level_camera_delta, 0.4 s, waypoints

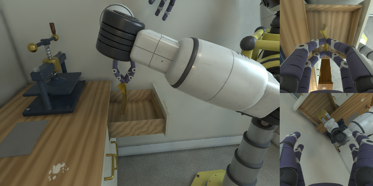R 87 -10 1030, -56 82 -8, -41 -36 -84, 202, tips 29 -117 235, 29 116 235, -29 116 235, -29 -116 235. L -99 388 957, 0 100 0, 99 0 11, 0, tips 30 10 236, 29 -14 236, -29 -13 236, -29 10 236. Camera 1350, -1 46 89, 100 1 0

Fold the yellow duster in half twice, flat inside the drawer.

R500500500t500500500i500500500m500500500r500500500 L500501501500500501500t500489496i500515494m500515494r500487494
